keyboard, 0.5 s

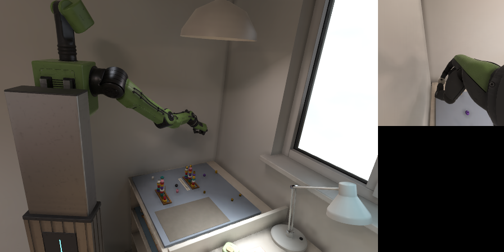R 116 588 1515, -4 86 51, 99 -3 13, 5, tips 18 32 107, 18 60 108, 7 44 66, -10 42 59. Base. Camera 1624, 2 33 94, 100 -7 0

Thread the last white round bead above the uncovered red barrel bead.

> d13 f30 s59 i1 q10 l11 x3 thumb -1 -1 0 index 0 -1 -1
